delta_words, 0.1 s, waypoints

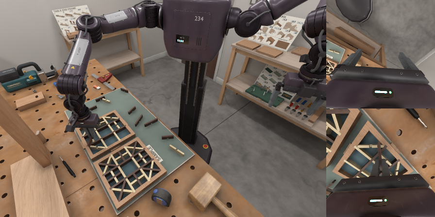R -351 626 500, 0 100 0, -100 0 4, 7. L 442 411 441, 0 100 0, 92 0 -38, 110. Base. Camera 702, -1 68 73, 100 2 0

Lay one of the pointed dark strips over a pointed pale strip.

R right 22 down 6 near 20 cw 3 close 7 L right 1 tipaway 0 B500500500
